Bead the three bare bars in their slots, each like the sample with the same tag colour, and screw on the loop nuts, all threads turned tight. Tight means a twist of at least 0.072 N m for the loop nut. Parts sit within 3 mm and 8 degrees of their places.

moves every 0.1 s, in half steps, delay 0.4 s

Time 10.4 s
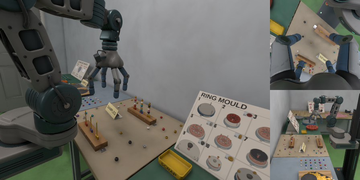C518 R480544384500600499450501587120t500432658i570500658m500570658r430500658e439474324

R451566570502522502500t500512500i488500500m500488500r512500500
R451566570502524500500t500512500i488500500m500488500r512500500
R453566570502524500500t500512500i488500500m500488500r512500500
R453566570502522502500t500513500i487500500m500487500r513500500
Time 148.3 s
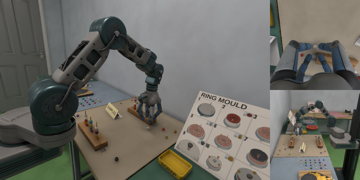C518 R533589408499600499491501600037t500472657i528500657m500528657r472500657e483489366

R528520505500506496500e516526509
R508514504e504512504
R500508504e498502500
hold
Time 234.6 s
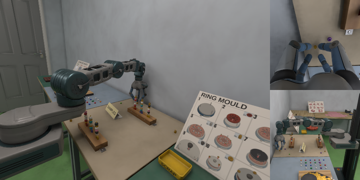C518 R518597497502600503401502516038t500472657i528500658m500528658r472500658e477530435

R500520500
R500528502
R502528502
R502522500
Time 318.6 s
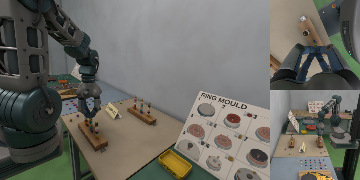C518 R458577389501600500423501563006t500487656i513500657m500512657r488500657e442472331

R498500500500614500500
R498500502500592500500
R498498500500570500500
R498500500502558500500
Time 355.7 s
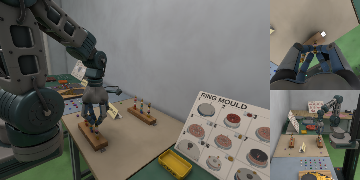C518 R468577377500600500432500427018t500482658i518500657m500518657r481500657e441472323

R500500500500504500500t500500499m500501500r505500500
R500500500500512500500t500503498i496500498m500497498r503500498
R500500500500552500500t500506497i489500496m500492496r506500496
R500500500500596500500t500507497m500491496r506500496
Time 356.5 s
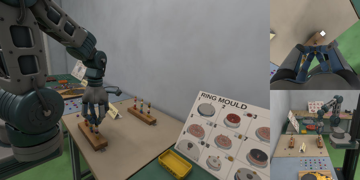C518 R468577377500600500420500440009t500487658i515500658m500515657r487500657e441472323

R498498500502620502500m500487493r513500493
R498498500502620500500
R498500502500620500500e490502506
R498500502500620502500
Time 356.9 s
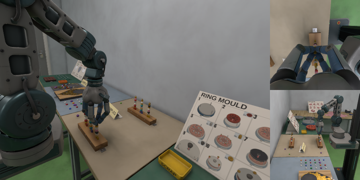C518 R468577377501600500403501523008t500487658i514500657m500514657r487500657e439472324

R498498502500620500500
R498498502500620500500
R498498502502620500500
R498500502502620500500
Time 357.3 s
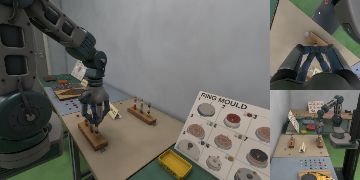C518 R468577377500600500467500594008t500487658i514500657m500514657r487500657e438472324

R498500502502620500500
R500498502502620500500
R500498502502620502500
R500498502500620502500
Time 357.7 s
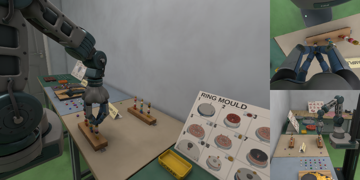C518 R468577376501600500543500590008t500487658i514500657m500514657r487500657e437473325

R500498502500620500500e504498498
R500500502500620498500
R500500502502620500500
R500498502502620500500
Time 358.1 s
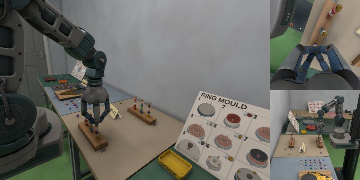C518 R468577376500600500597500524008t500487658i514500657m500514657r487500657e436473325

R500498502500620500500
R500498500500620500500
R500498500500620500500
R500498500500612500500
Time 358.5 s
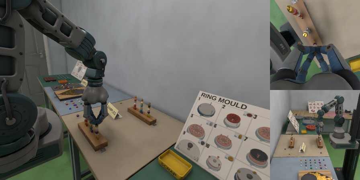C518 R468577377500600500580500440008t500488658i514500657m500514657r487500657e436473325

R500500500500572500500
hold
R500498500500504500500
hold
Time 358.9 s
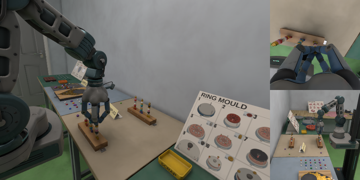C518 R468577377500600500504500400008t500487658i514500658m500514657r487500657e434473326

hold
hold
hold
hold
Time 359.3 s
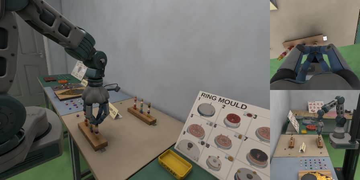C518 R468577377500600500472500404008t500487658i514500658m500514657r487500657e434474326

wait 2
Rt500505497i493500496m500494497r507500496
R500498500500498500500t500501500i501500500m500499500r499500500
R500498500500494500500t500498500i502500500m500502500r498500500
R500498500500482500500t500496500i504500500m500504500r496500500
R500500500500444500500t500496500i504500500m500504500r496500500
R500500500500404500500t500497500i503500500m500503500r497500500
R500500500500384500500t500497500i501500500m500501500
R500500500500382500500
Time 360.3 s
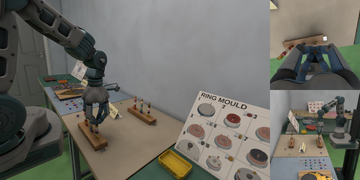C518 R468577377500600500474500403010t500486658i516500658m500516658r485500657e434474326

R500500500500382500500
R500500500500380500500
R500500500498380500500
R500500500498380500500t500501500
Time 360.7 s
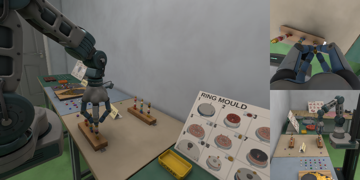C518 R468577377500600500533500406018t500482658i519500658m500519657r482500657e436473325

R500500500500380500500
R500500498500380500500r499500500
R500500500500380500500
R500500502500382500500
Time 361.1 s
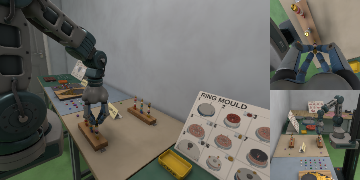C518 R468577377500600500594500466019t500481658i519500658m500519657r482500657e438472324

R500500500498382500500
R500500500498380500500
R500500500500380500500e496500504
R500500500500380500500
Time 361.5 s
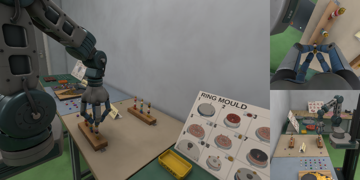C518 R468577377500600500586500551018t500482658i519500658m500519657r481500657e439472323

R498500498500380498500
R502500502500380500500
R500500502500382500500e496500504
R498500500500382500500
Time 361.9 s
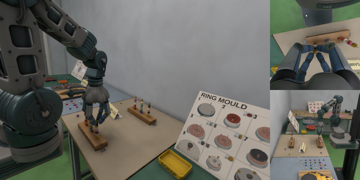C518 R468577377500600500515500599018t500482658i519500658m500519657r481500657e440472323

R498500498500380498500
R502500500500380500500e498500500
R502500500500380500500
R498500500500380498500
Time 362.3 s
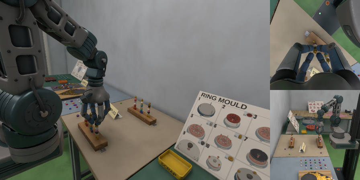C518 R468577377500600500426500567018t500482658i519500658m500519657r481500657e440472324

R500500502500380498500
R500500500500390500500
R500500498500430500500
R500500500500474500500
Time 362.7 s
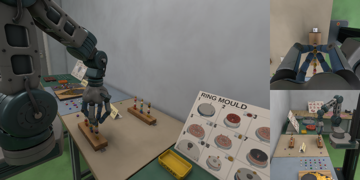C518 R468577377500600500400500496018t500482658i519500658m500519657r481500657e440472324

hold
hold
Rt500506500i494500500m500495500r505500500
hold
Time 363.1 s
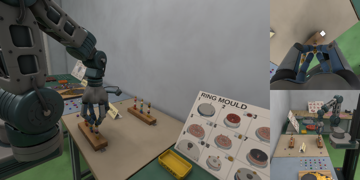C518 R468577377500600500429500429018t500482658i519500658m500519657r481500657e441472323

R500500500500502500500t500506499i494500499m500495500r505500500
Rt500501499i499500499m500495500r505500500
R500500500500504500500m500500499r505500500
R500500500500514500500t500505497i493500496m500494497r505500497
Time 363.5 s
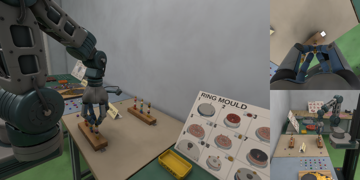C518 R468577377500600500430500428012t500485658i516500658m500516657r484500658e441472323

R500500500500552500500t500513493i480500490m500483490r515500490
R500500500500592500500t500518491i474500485m500476486r522500485
R500500500500612500500t500517491i474500485m500476485r523500485e492500504
R500498500500616500500t500519489i472500482m500474483r525500483
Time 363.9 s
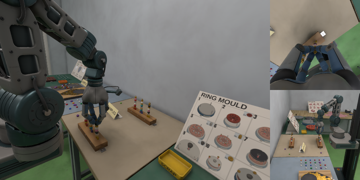C518 R468577377500600500428500430011t500485658i516500658m500515658r487500658e441472323

R498498500500618500500t500520488i470500480m500471480r528500481
R498498500500616500500t500521487i469500478m500470479r530500479
R498498500500616500500
R498498500500618500500e490502504
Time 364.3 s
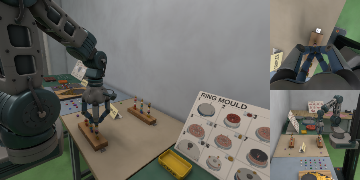C518 R468577377500600500401500490007t500488657i513500657m500513657r488500657e440472323

R498498500500618500500
R498498500502616500500
R498498502502616502500
R498498502502616500500
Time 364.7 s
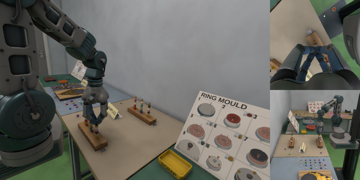C518 R468577377500600500427501569006t500488657i513500657m500513657r488500657e439472324

R498498502500616500500
R498498502500612500500e488502505
R498498502500592500500
R498498502502570500500
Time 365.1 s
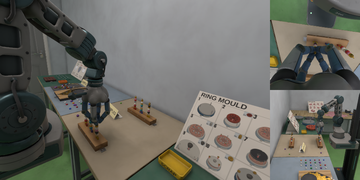C518 R468577377500600500506500600006t500488657i513500657m500513657r488500657e438473324

R500498502502558500500
R498498502502556500500
R500498502500556500500
R500498502500556500500e506498496
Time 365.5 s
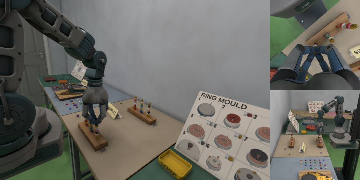C518 R468577376501600499572500570006t500488657i513500657m500513657r488500657e436473325

R500498502500558500500
R500498502502558500500
R500498502502556500500
R500498502500556500500
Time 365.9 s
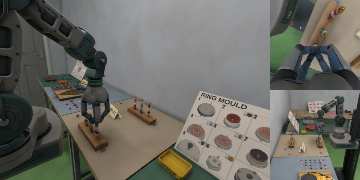C518 R468577376500600499594500535006t500488657i513500657m500513657r488500657e435473325

R500498502500556500500
R500498502500556500500e506498496
R500498502500558500500
R500498502500558500500
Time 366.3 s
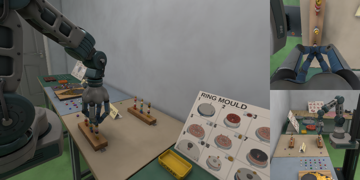C518 R468577376500600500599500488006t500488657i513500657m500513657r488500657e436473325

R500498502500556500500
R500498502500556500500
R500498502500558500500
R500498500500558498500
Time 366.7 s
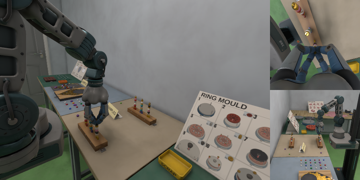C518 R468577377500600500588500453006t500488657i513500657m500513657r488500657e436473325

R500498500500556498500
R500498500500556500500
R500498500502558500500
R500498500500558500500t500515492i476500486m500476485r523500486
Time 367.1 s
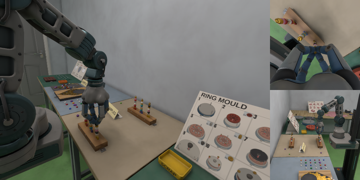C518 R468577377500600500557500418006t500488657i513500657m500513657r488500657e436473325

R500498500500558500500t500514493i477500487m501477487r521500487
R500498500500558500500t500516491i474500484m501474484r524500484
R500498500500556500500t500519489i471500481m501472481r527500481
R500498500500552500500t500516491i474500484m501474483r524500484
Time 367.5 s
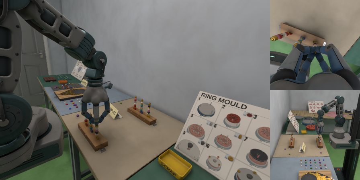C518 R468577377500600500524500403006t500488657i513500657m500513657r488500657e435473325

R500500498500534500500t500518490i470500481m501470480r526500482
R500500498500514500500t500519488i468500477m501467476r529500479
Rr529500480
R500500500m501467477
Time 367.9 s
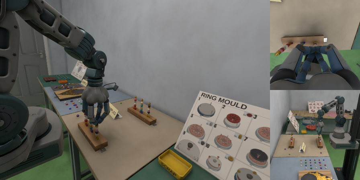C518 R468577377500600500478500402006t500489657i514500658m500514658r489500656e434474326

Rm501468477
hold
hold
hold
Rt500514492i475500485m501475484r522500486
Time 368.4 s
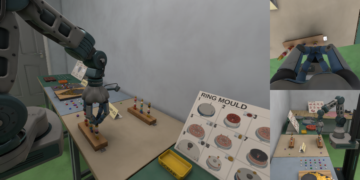C518 R468577377500600500473500404006t500489657i514500658m500514657r489500656e434474326

R500498500t500505498i491500496m500491496r508500496
R500496500t500499500i501500500m500501500r499500500
R500494500t500497500i503500500m500503500r497500500
R500480498t500495499i505500499m500505499r495500499
R500464500t500485499i516500499m500516499r482500500
R504456510t500476500i527500499m500527500r471500501
R509458524t500466501i534500500m500534500r464500501
R520458547t500465502i537500500m500538500r461500501
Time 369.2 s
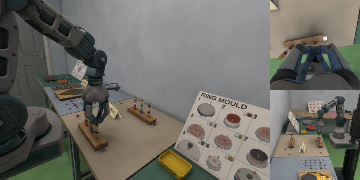C518 R468575377500600500473500404013t500486657i517500658m500518658r485500656e434473325

R527458565t500459501i539500500m500539500r460500500
R529462573t500459499i540500499m500540499r460500499
R527470571t500471499i528500500m500530499r470500499
R523482559i520500499m500519499r481500499
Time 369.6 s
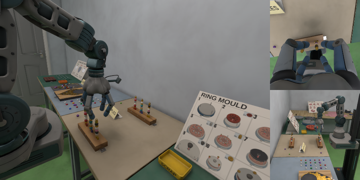C518 R469567380500600500472500404069t500457658i545500658m500545658r456500658e433473324

R518494543t500492499r491500499
R509502524
R504506510
hold
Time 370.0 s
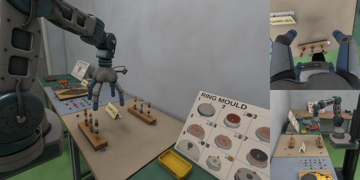C518 R475559395500600500473500404158t500412658i587500658m500588658r412500658e441474333

R500502500
hold
hold
hold
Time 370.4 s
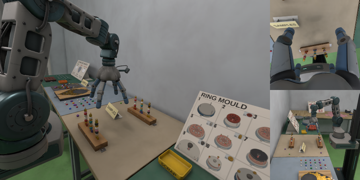C518 R477560400500600500473500404160t500406657i594500658m500594658r407500657e445476338

hold
hold
hold
hold
